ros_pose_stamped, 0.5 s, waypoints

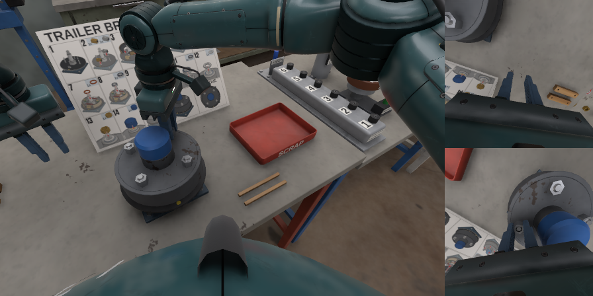R 457 116 118, 0 1 -100, -99 14 1, 18. L 389 337 126, 0 -1 -100, -63 78 0, 25. Base. Camera 108 0 451, 66 0 -75, 0 -100 0
right_pose: {position: {x: 0.4574, y: 0.1163, z: 0.1182}, orientation: {x: -0.656, y: 0.755, z: 0.006, w: 0.002}}
right_gripper: {position: 0.0183}
left_pose: {position: {x: 0.3895, y: 0.3375, z: 0.1262}, orientation: {x: 0.335, y: -0.942, z: 0.002, w: 0.002}}
left_gripper: {position: 0.0250}
base: {forward: 0.0000, left: 0.0000, turn_left: 0.000}

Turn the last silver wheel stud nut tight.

right_pose: {position: {x: 0.4575, y: 0.1168, z: 0.1173}, orientation: {x: -0.908, y: 0.419, z: 0.009, w: -0.003}}
right_gripper: {position: 0.0333}
left_pose: {position: {x: 0.3897, y: 0.3377, z: 0.1265}, orientation: {x: 0.335, y: -0.942, z: 0.002, w: 0.002}}
base: {forward: 0.0001, left: 0.0000, turn_left: 0.000}
